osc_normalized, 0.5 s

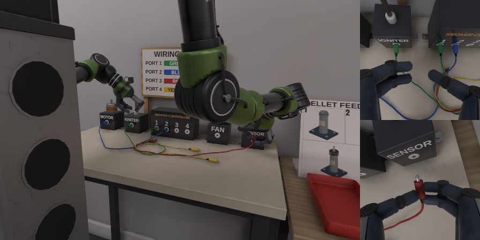R 537 -346 55, 47 14 -87, -12 -97 -22, 4, tips 0 -10 126, 12 12 130, -12 11 130. L 520 159 127, 52 -8 -85, -9 -100 3, 24, tips 0 21 130, 12 -20 131, -12 -20 131. Base. Camera -303 -366 312, 91 34 -22, 35 -93 2

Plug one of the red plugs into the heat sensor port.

[0.070, 0.013, -0.075, -0.004, 0.342, 0.070, 1.00, 0.000, 0.000, 0.000, 0.000, 0.000, 0.000, 0.000, 0.000, 0.000, 0.000, 0.000, 0.000, 0.000, 0.000, 0.000, 0.62, 0.000, 0.000, 0.000, 0.000, 0.000, 0.000, 0.000, 0.000, 0.000, 0.000, 0.000, 0.000]
